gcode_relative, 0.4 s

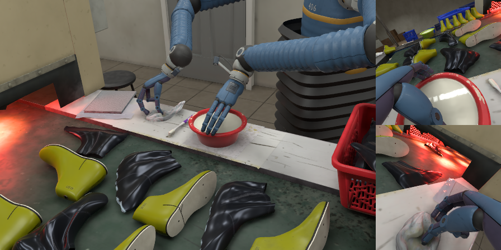R 776 76 777, 14 28 -95, 94 -33 4, 39, tips 15 15 144, 24 69 142, 6 69 142, -9 31 70. L 608 315 828, 36 -17 -92, -52 -85 -5, 116, tips 15 50 122, 23 -135 125, 6 -135 125, -10 -136 120. Camera 887 1419 1452, -15 -86 -49, -97 21 -7

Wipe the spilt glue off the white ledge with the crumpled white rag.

T1 G91 G1 X22.8 Y23.7 Z-1.1 A0.0 B0.0 C0.1 S38.7
T2 G91 G1 X0.4 Y0.5 Z-0.9
